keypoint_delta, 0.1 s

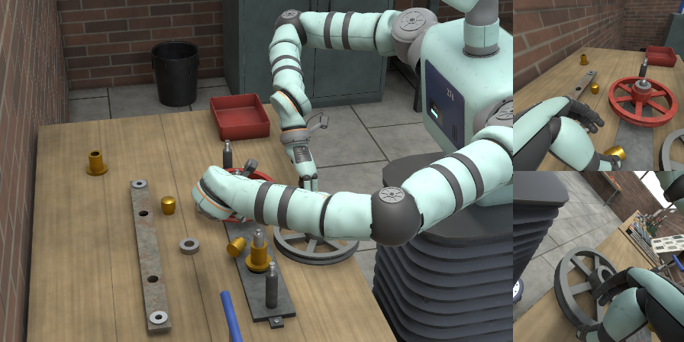R 110 920 1353, 1 100 0, 21 0 -98, 38, tips 12 13 104, 18 65 105, 3 64 105. L -48 853 1187, 48 78 41, 79 -18 -58, 43, tips 13 -12 104, 18 -67 106, 3 -67 105. Base. Camera 970, 0 53 85, 100 0 0

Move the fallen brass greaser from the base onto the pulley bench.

R500500500499500504501500496t500500500i500500500m500501500 L485548495514482510504495506t500500500i500500500m500500500 B500500500
